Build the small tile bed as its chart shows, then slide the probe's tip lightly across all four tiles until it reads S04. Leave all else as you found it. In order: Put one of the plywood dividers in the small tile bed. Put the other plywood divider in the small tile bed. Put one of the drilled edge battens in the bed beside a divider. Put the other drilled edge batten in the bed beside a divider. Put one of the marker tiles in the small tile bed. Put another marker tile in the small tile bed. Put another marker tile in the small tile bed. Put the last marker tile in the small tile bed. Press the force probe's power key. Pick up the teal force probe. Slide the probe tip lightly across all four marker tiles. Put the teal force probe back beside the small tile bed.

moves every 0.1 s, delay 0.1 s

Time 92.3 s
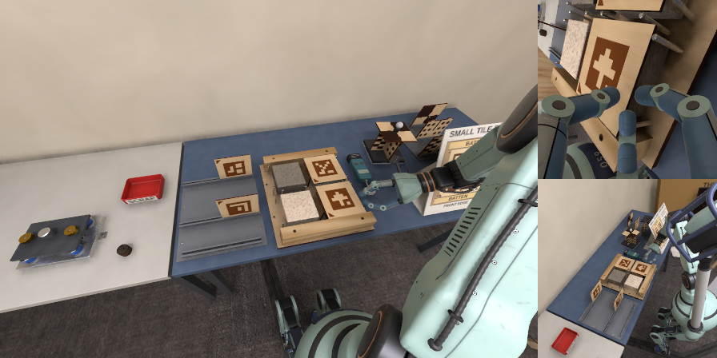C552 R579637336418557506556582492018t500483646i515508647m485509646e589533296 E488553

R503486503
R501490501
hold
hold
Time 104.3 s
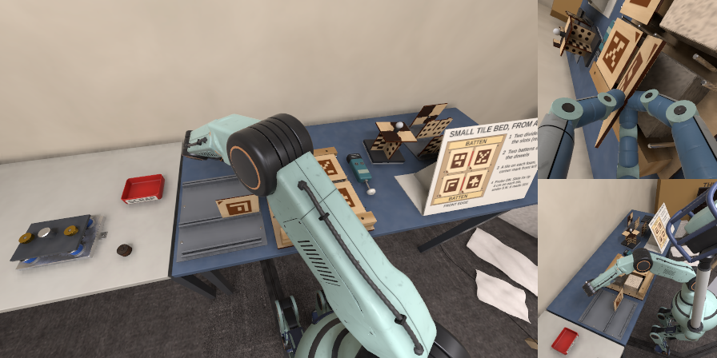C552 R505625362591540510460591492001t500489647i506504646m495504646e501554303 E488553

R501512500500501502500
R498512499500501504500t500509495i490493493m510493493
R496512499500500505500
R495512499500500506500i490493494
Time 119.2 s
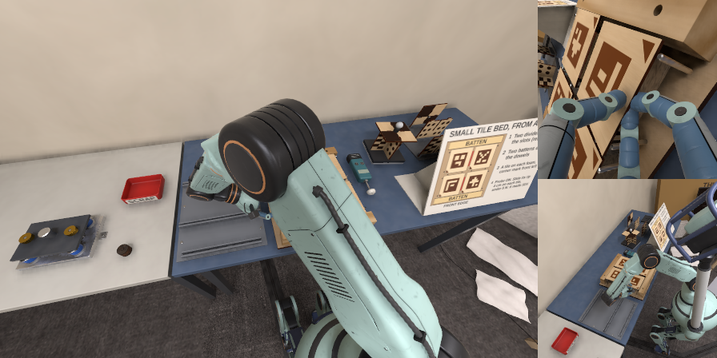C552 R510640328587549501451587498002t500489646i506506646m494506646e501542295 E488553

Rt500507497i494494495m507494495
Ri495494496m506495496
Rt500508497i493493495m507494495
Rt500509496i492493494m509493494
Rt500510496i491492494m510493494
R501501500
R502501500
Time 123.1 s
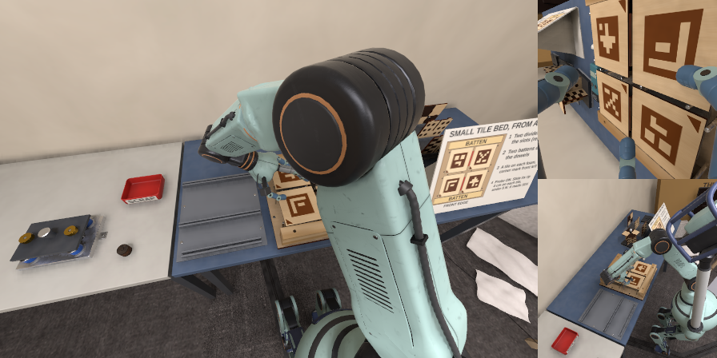C552 R519620341577563505441569541100t500442647i550529647m450529647e518527289 E488553

R514497515514510507500
R514497515514510507500
R514498515514511507500
R514499515514511507500
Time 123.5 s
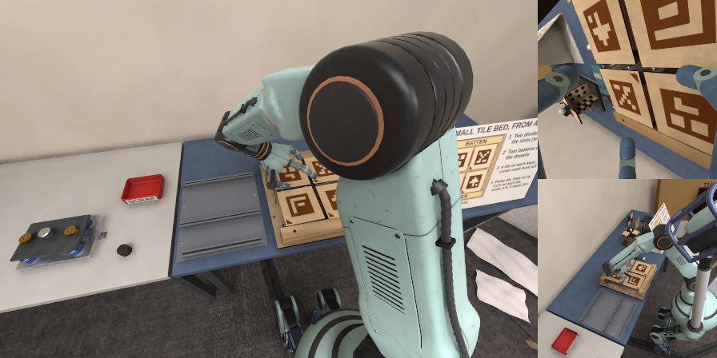C552 R525619348571570508443551564100t500442647i550529647m450529647e524524288 E488553

R514498515513511508500
R515498515513511508500
R514498515513512508500
R514498515513512508500
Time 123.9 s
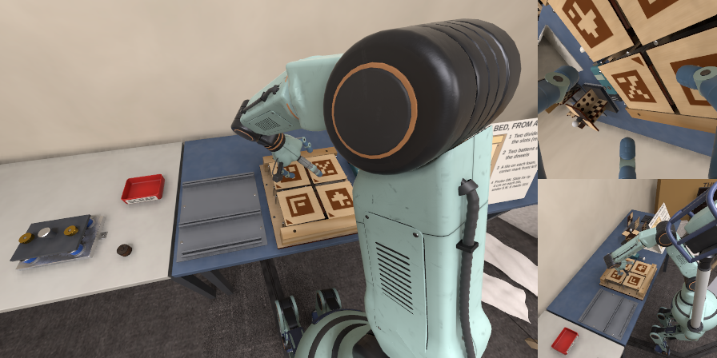C552 R531619355565575511451531581100t500442647i550529647m450529647e529521288 E488553

R514499515512512508500
R515499515512512508500
R515498515512512508500
R514498514511513509500
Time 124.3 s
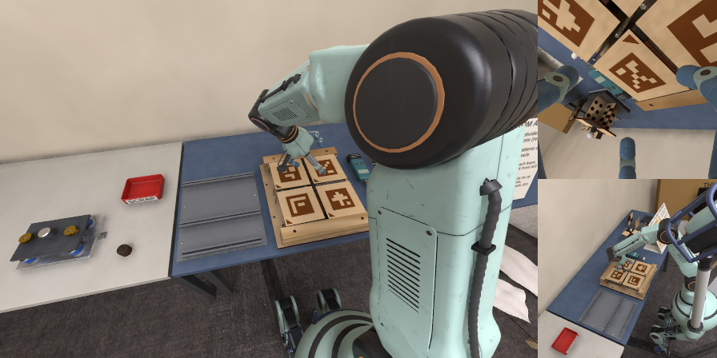C552 R537618361558581514465509593100t500442647i550529647m450529647e534520287 E488553

R514499514511513509500
R515499515511513509500
R515499515510513509500
R514499515510514509500
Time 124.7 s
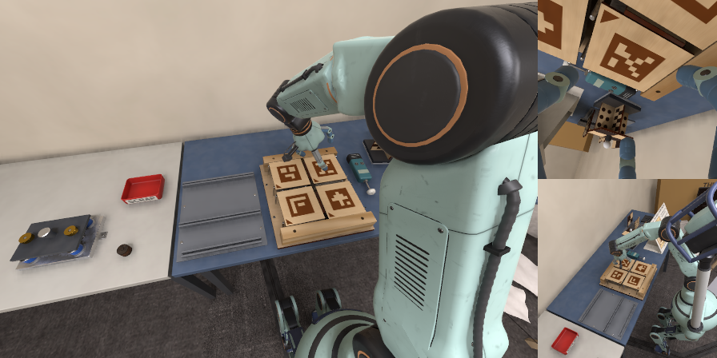C552 R543618368550585517484490598100t500442647i550529647m450529647e538519287 E488553

R514499515510514509500
R514499515509513509500
R515499514509513509500
R515500514509514509500
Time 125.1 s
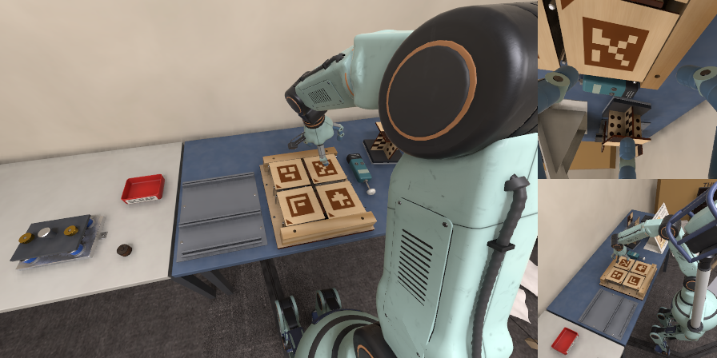C552 R549618374541589519507476597100t500442647i550529647m450529647e541519288 E488553

R514499515508515510500
R514500515508514510500
R515500515508514510500
R515500514507514510500
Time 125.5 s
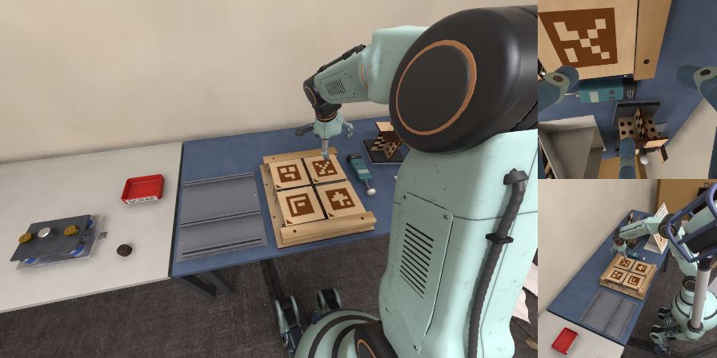C552 R555618381533592522532467589100t500442647i550529647m450529647e545520290 E488553

R514500514507514510500
R514500515507515510500
R514500515506515510500
R515500514505514510500
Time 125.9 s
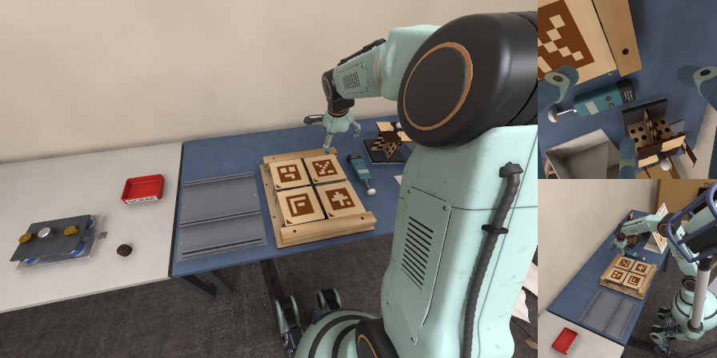C552 R561618387524594526556465575100t500442647i550529647m450529647e548521293 E488553

R515501514505514511500
R515501515506515511500
R514501515505515511500
R514502514504515511500
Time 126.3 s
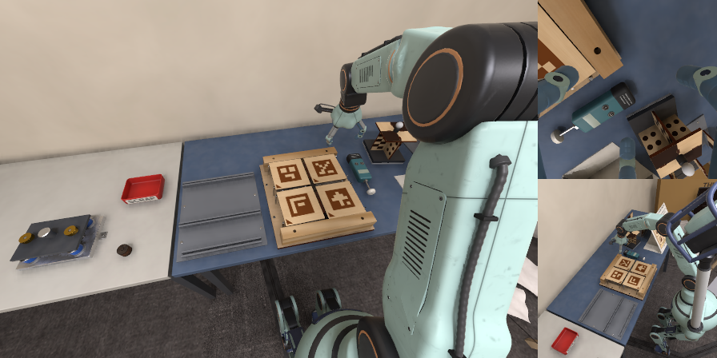C552 R567619394515595529576470558100t500442647i550529647m450529647e552524296 E488553

R515504514504515511500
R515505515504514511500
R514507515503514511500
R514510514503515511500
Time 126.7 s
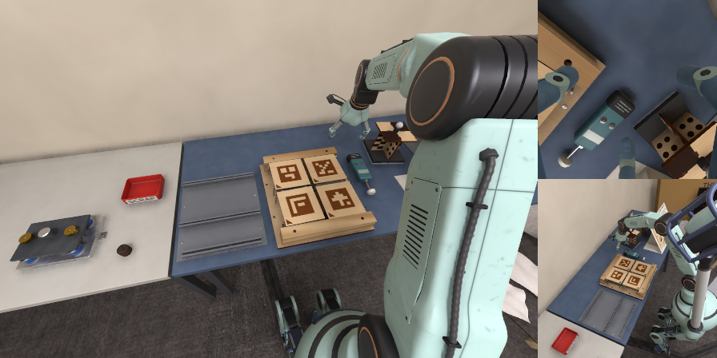C552 R573620400506595531591482538100t500442647i550529647m450529647e557528301 E488553

R514514514503515511500
R513519512502513510500
R510524510501510508500
R506525507501506505500
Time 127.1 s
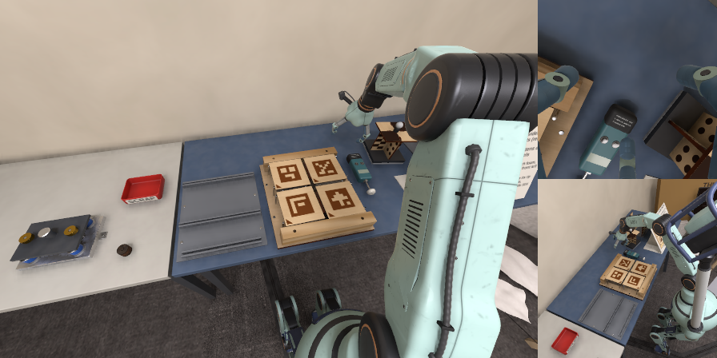C552 R579626406498594534599496516100t500442647i550529647m450529647e562534306 E488553

R502522503
R501513500501501501500
hold
hold
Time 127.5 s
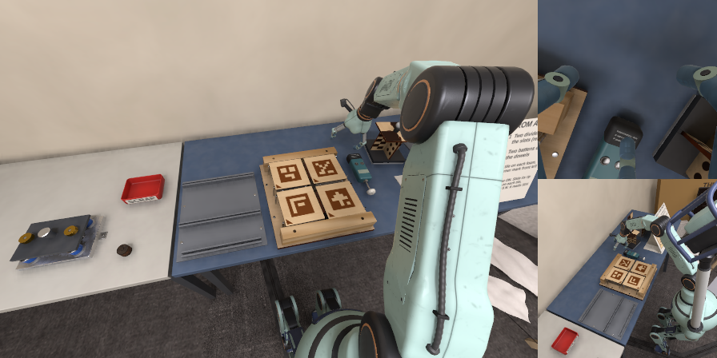C552 R580635408495594535599501511100t500442647i550529647m450529647e564538310 E488553

hold
R503494495500500499500
R508489489501500497500
R515489479502500493500
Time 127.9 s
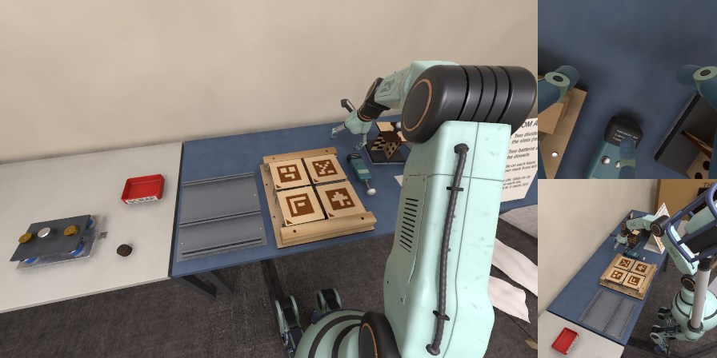C552 R581634407496594535599501510100t500442647i550529647m450529647e564537309 E488553

R521493470501500489500
R525496467499500489500
R527499468497501490500
R526500474493502489500
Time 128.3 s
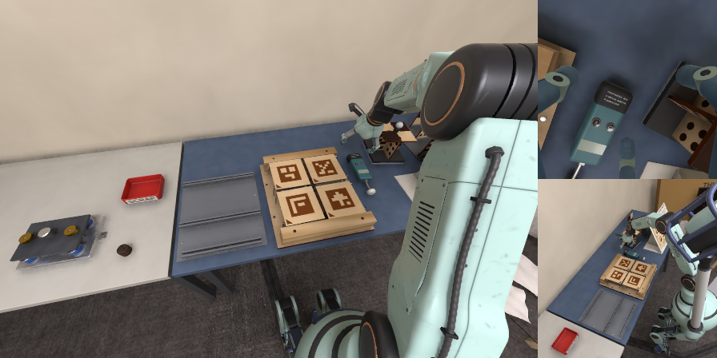C552 R589631396508593537599488511100t500442647i550529647m450529647e563528301 E488553

R523500480491502489500
R519502486491502490500
R515505489492502491500
R509509494494501493500
